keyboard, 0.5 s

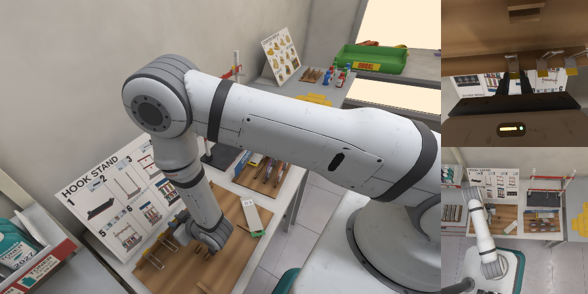R -204 626 374, -68 55 48, -57 0 -82, 21. Base. Camera 1415, -5 64 76, 100 8 0

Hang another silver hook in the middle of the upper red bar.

> d15 r64 w16 x5
